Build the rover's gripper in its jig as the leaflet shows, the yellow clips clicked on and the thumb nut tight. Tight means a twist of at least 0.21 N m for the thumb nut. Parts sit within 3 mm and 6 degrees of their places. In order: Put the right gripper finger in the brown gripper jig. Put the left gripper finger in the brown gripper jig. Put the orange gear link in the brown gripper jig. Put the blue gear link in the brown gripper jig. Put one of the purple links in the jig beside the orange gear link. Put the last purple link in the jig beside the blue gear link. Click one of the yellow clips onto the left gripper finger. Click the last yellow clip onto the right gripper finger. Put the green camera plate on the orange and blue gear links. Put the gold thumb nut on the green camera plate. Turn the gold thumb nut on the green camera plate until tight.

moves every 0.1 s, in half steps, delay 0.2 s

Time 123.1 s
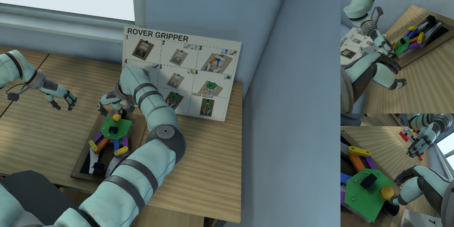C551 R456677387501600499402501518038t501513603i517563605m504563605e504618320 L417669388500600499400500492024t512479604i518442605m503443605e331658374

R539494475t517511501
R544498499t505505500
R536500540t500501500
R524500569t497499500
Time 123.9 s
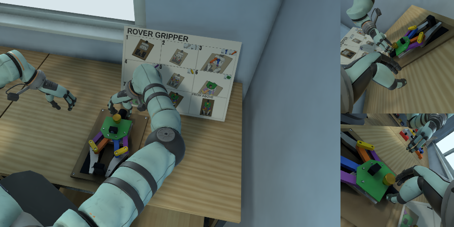C551 R464678390499600497402500517036t513516604i517565605m504563605e504620319 L417669388500600499400500492024t512479604i518442605m503443605e331658374

R462494458
R482496432i500501500
R508496438
R529496457t515508502
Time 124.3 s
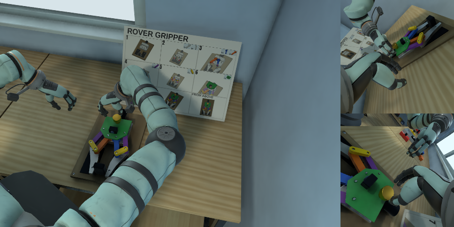C551 R456677386501600499402501518038t501512603i518563605m504563605e504619320 L417668388500600499400500492024t512479604i518442605m503443605e331658374

R542494478t514512500
R544496499t504504500
R535500538t501501500
R523502567t498499500
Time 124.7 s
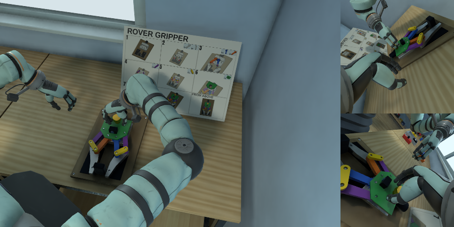C551 R463677379500600499402500518035t514516604i518563605m504565606e513619313 L417668387500600500400500492024t512479604i518442605m503443605e330658374

R499500561m498489498
R477500532i497490500
R476496487m500499500
R483492455502496499500i500499500
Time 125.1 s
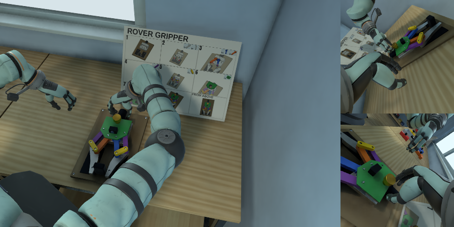C551 R464677390499600497402500517035t513516604i518565605m503563605e504621319 L417669388500600499400500492024t512479604i518442605m503443605e331658374

R492496460503472500500
R497502481501446502500m500501500
R497502497498436501500
R497500500498438501500
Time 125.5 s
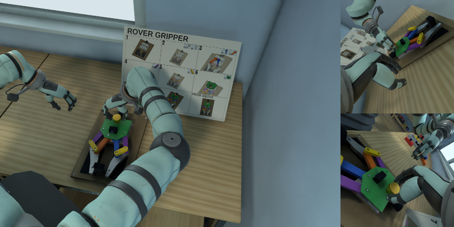C551 R461677384500600499400500503034t513516604i518563605m504563605e506621318 L417668387500600500400500492024t512479604i518442605m503443605e331658374

R497498497500460500500
hold
hold
hold
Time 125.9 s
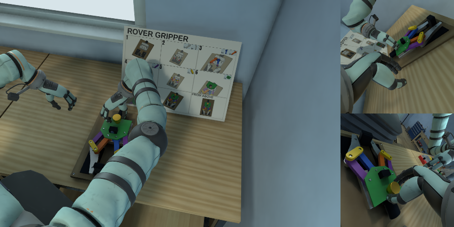C551 R461678385500600498405499467035t513516604i518563605m503563605e494622325 L417669388500600499400500492024t512479604i518442605m503443605e331658374

R502498496t500502500i500497500m500497500
R505498496500500497500t500504500i500495500m500495500
Ri500495500
Rt500504500i500495500m500495500
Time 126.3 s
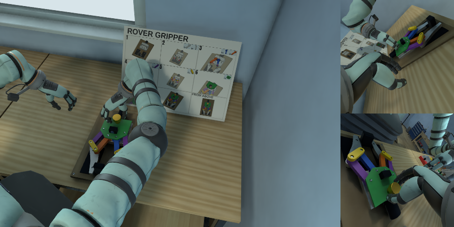C551 R461678384500600499405500467033t513517604i518561605m503562605e494622325 L417668387500600500400500492024t512479604i518442605m503443605e331658374

Rt500504500i500499500m500495500
Rt500499500m500495500
Rt500506499i500494499m500498499
Rt501519495i500486496m500495497
Rt502524493i499483495m500493497
R502496496500504500500
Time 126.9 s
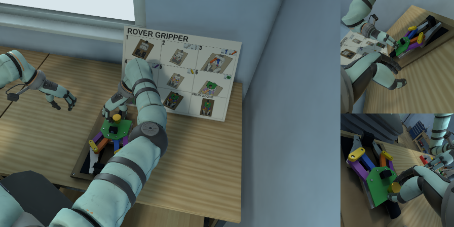C551 R461678384501600499406500467025t513520604i518557606m503557606e494622325 L417668388500600500400500492024t512479604i518442605m503443605e331658374

R500496494500524500500t502523492i499483494m501491497e524512485
R499496496500544500500t503524492i499482494e541524471
R500496497502552499500t505527489i499481493m501490496
R500496497502554499500t507530488i499480493m500489496
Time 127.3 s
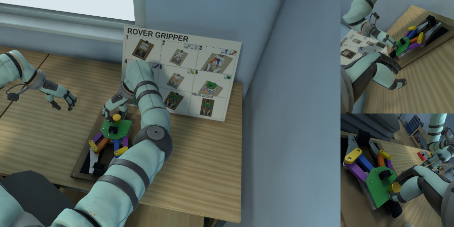C551 R462678384501600498402501479023t511521604i518556605m503557605e497623323 L417668388500600499400500492024t512479604i518442605m503443605e331658374

R502496499500554500500t509532486i499479491m500488495
R502496499501554502500t510532486m500487495
R502496499503554500500t512531487i496480492
R502496499502554499500t514531487
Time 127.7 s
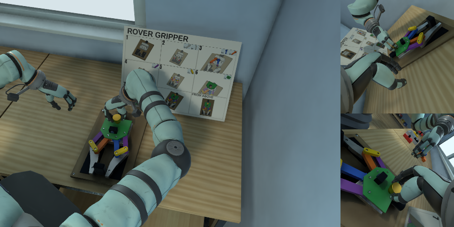C551 R461678384501600498402502520021t506522604i521554605m503557605e507626316 L417668387500600500400500492024t512479604i518442605m503443605e331658374

R502496499502556499500
R502496499502552499500t516531486
R503496500500532500500
Rt519532486
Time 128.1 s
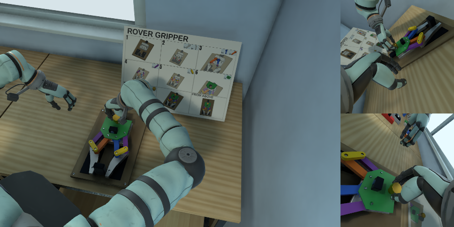C551 R461678383501600498418502557021t504523603i518555605m503557605e514623310 L417668387500600500400500492024t512479604i518442605m503443605e331658374

R504496499
Rt520532485
R504496499502504499500
Rt521533485i498479491
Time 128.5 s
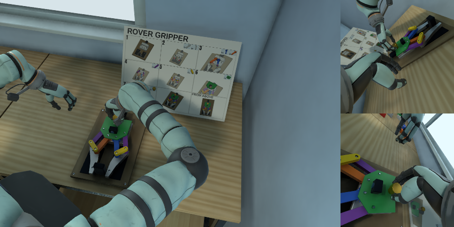C551 R461678383501600498423502563021t504523603i518555605m503557605e516622309 L417668388500600499400500492024t512479604i518442605m503443605e331658374

hold
Rt513525491i499483494m500490496
Rt505509498i503492498m500497499
R500496494t497500499i503498500m500503500
